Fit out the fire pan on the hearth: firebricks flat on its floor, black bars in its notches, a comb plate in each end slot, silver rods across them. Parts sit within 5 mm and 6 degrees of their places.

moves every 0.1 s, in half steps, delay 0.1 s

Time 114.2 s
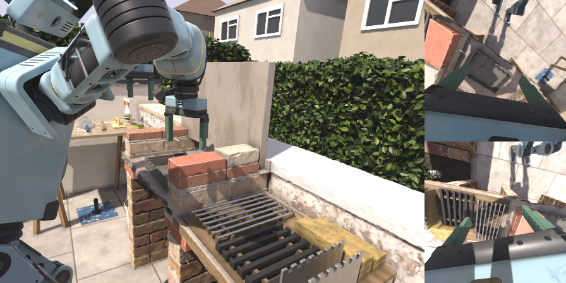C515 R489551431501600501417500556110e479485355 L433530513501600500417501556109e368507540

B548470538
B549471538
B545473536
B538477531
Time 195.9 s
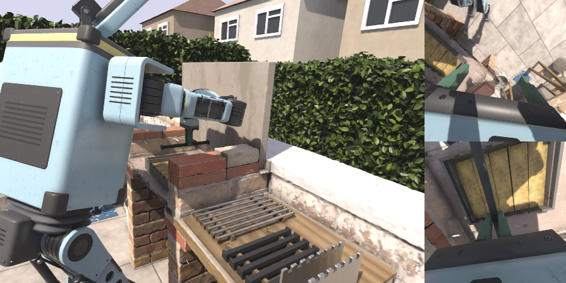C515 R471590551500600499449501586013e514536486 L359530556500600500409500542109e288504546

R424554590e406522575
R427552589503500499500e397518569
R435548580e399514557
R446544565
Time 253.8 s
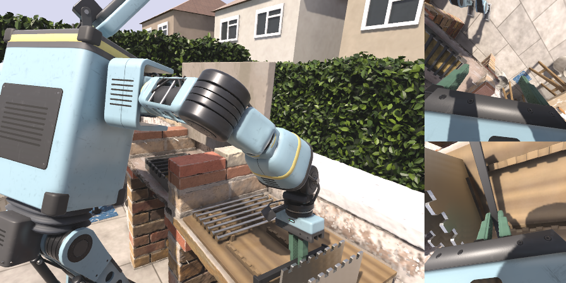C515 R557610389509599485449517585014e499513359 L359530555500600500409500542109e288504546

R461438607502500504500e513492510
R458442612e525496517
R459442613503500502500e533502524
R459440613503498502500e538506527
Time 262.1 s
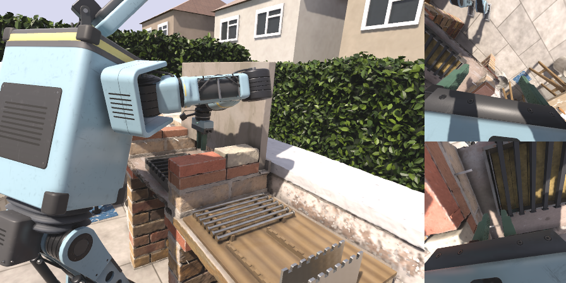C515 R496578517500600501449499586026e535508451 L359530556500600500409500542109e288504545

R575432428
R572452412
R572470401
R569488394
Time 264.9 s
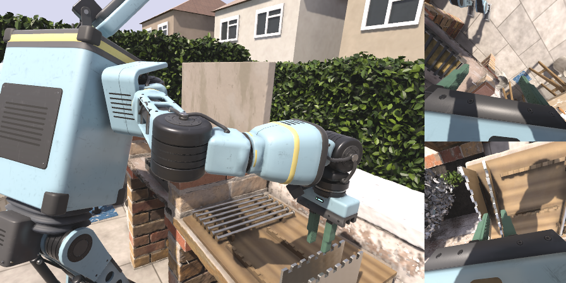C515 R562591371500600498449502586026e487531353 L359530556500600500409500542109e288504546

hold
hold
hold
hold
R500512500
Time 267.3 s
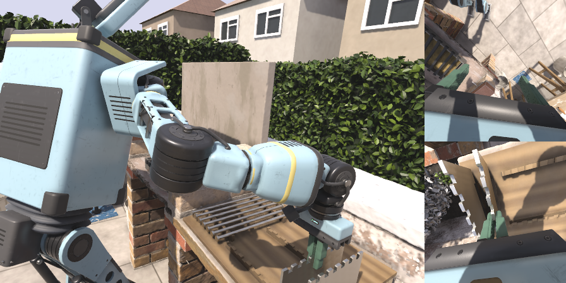C515 R562603371501600498449502586006e487536354 L359530556500600500409500542109e288504546

R499448502
R497414510
R489390526e495466493
R477396563
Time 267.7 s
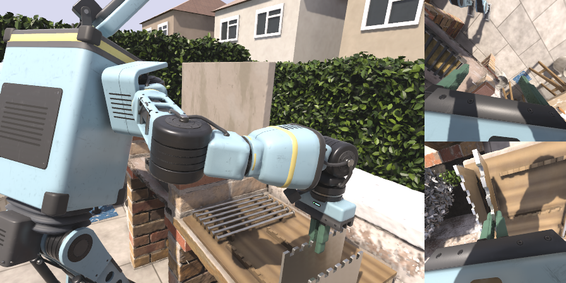C515 R561587374501600498449503586006e486530353 L359530555500600500409500542109e288504546

R467420596
R459442617e519488507
R455452624e530496513
R454454626e542484520
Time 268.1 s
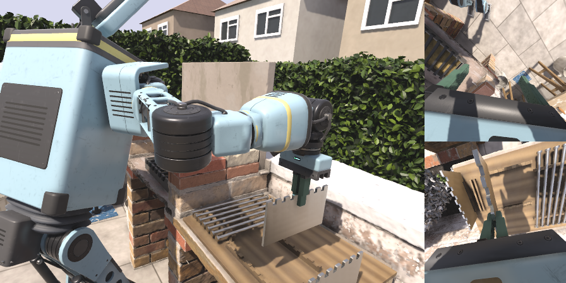C515 R553573397501600498450503586006e489526354 L359530556500600500409500542109e288504546

R456456627e550464522
R456456627501498503500e562466532
R455456629e575490546
R456458627e583504560
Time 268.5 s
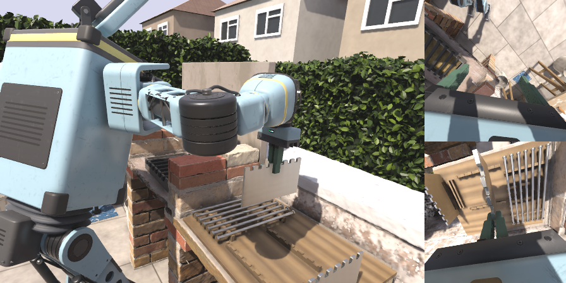C515 R544564424500600498449502586006e502521361 L359530556500600500409500542109e288504546

R458456628e587498569
R457456625e590488587
R457458625500500500500e589488598
R454458626
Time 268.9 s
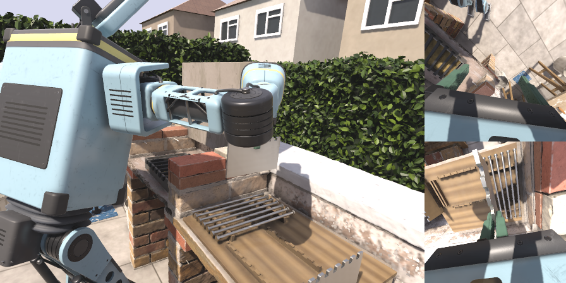C515 R535556448500600498449502586006e517520373 L359530556500600500409500542109e288504546

R451462627
R448470625
R443476624501500498500
R439484624
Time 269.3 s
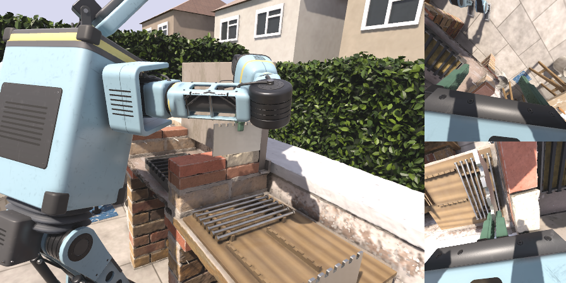C515 R523549479501600498449502586006e535515407 L359530556500600500409500542109e288504545

R434490621
R430500619
R427506617
R423516615e486490631
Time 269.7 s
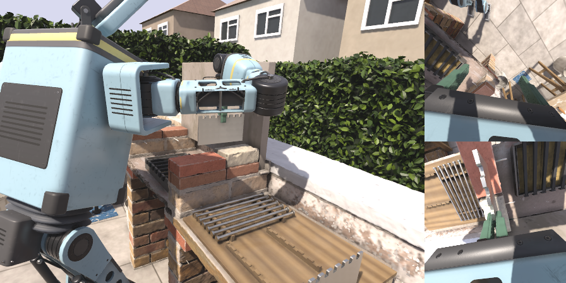C515 R508549506501600499449502586006e538514438 L359530556500600500409500542109e288504545

R421524611
R420534606
R417542602
R416548599
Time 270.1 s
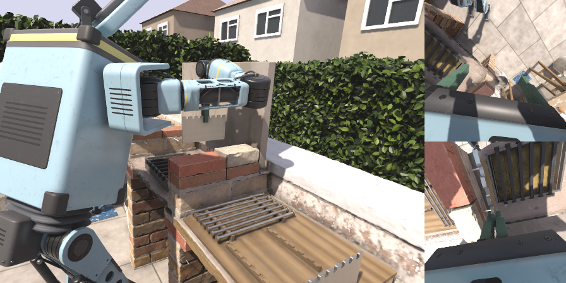C515 R490556529501600498449502586006e531514465 L359530556500600500409500542109e288504546

R416552599503500499500e441516605
R417554598e434516598
R417552598e423520592
R416550599e411522589
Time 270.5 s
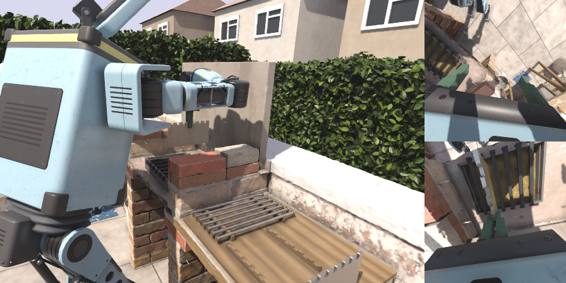C515 R473567547501600499449501586006e520517482 L359530556500600500409500542109e288504546

R417552598e402522584
R417554598502500501500e396526576
R419550599e383530569
R428548588e382528556
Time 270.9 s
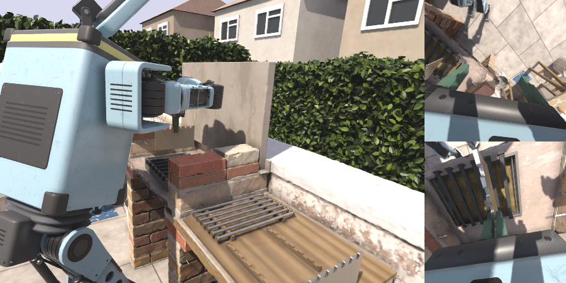C515 R455578568500600499449501586006e499523501 L359530556500600500409500542109e288504546

R440542571e388520541
R466536547e421514524
R486532524e457514510
R501526510e483512502
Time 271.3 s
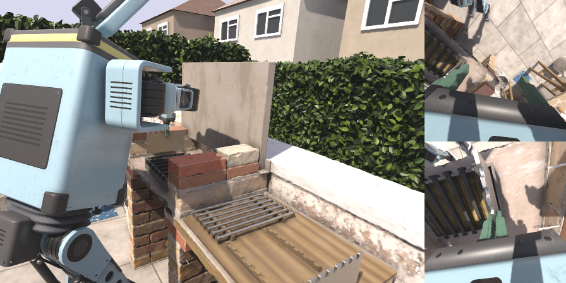C515 R443588581501600499449501586006e474529511 L359530556500600500409500542109e288504546

R502516504e494506499
hold
R500502500
R502498501
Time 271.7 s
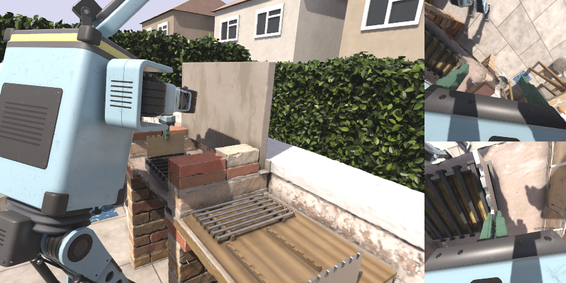C515 R443591582501600500449501586006e473530511 L359530556500600500409500542109e288504546

hold
hold
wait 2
R500498500501500498500
R499500497503500495500
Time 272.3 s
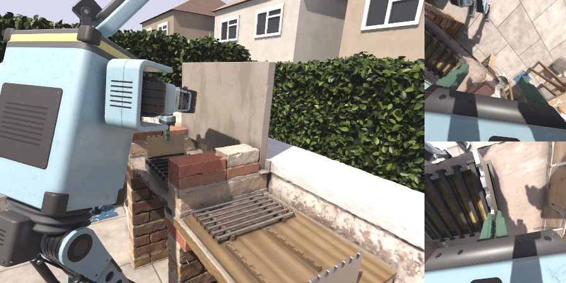C515 R443591582501600500449501586006e473530511 L359530556500600500409500542109e288504546

R499502497505500496500
R500506500502500497500
R500506500
R495504497500500500500
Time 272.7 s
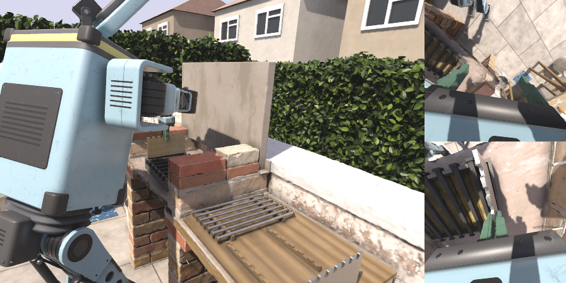C515 R443592581504600502449501586006e473530510 L359530556500600500409500542109e288504546

R497502498
R501502498498500503500
R503502502497500505500
R502502504
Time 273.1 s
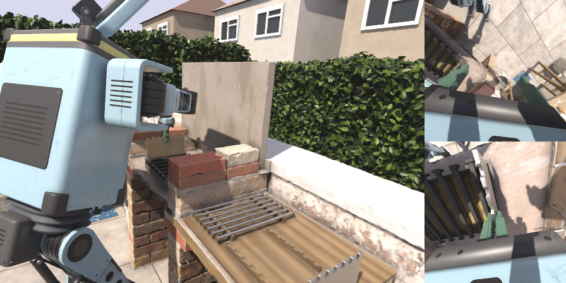C515 R443593581502600501449500586006e473531510 L359530556500600500409500542109e288504546

R500504504499500502500
R501506503
R500508500
R500508500
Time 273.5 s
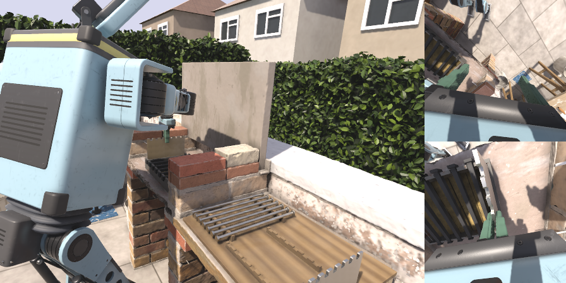C515 R443595582501600500449500586006e472532510 L359530556500600500409500542109e288504546

R500508500
R500508500
R500508500
R500508500
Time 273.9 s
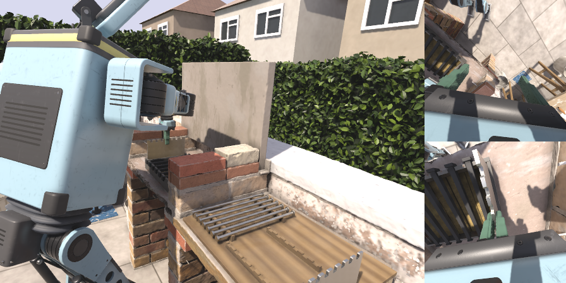C515 R443597582501600500449500586006e471533510 L359530556500600500409500542109e288504546

R501508498
R501508498
R500506500
R500506500
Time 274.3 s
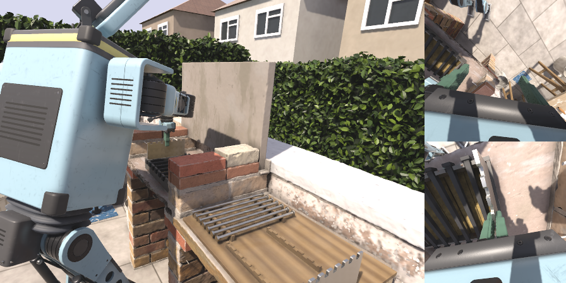C515 R443600582501600500449500586006e471534510 L359530556500600500409500542109e288504546

R500508500
R500508500
R500508500
R500508500
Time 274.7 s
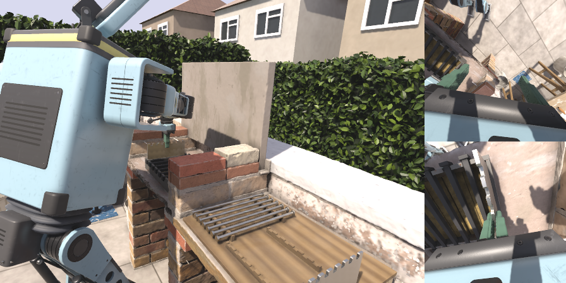C515 R443602582501600500449500586006e470536510 L359530556500600500409500542109e288504546

R500508500
R500508500
R500508500
R498506499
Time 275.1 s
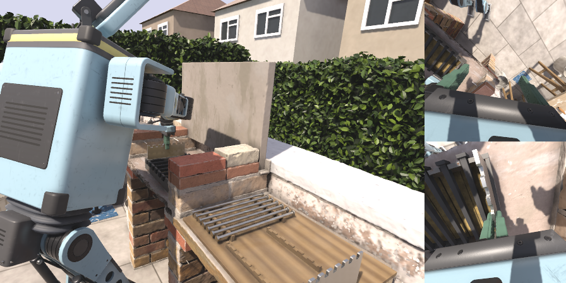C515 R443604582501600500449500586006e469537510 L359530556500600500409500542109e288504546

R498504499
hold
hold
R500502500500500500519
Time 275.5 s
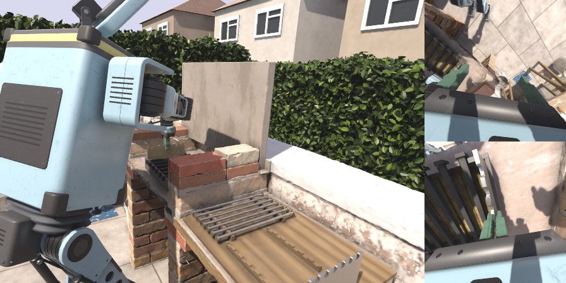C515 R443605582501600500449500586006e469537510 L359530556500600500409500542109e288504546

hold
hold
hold
hold
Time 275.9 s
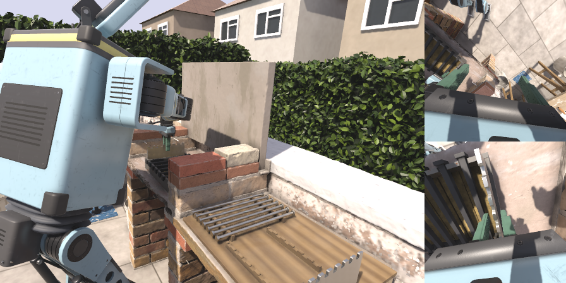C515 R443605582501600500449500586025e469537510 L359530556500600500409500542109e288504546

hold
hold
R501476498
R506452494
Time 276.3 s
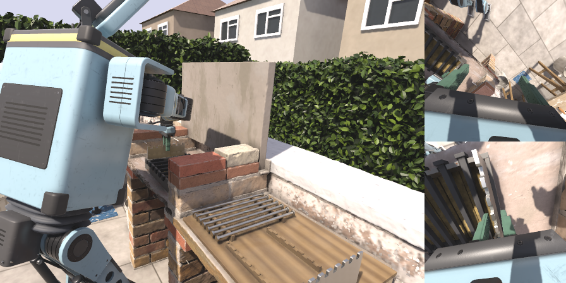C515 R443604582501600500449500586025e470537510 L359530556500600500409500542109e288504546

R527432478e568464491
R551428456e602462476
R574430437e621466459
R587434426e622470446
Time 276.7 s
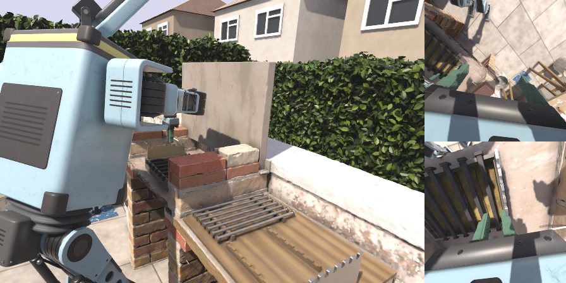C515 R453589574501600501449500586025e489529505 L359530556500600500409500542109e288504546

R590440421e614474439
R589440422e602474432
R588446417e594476425
R588448413e587476419
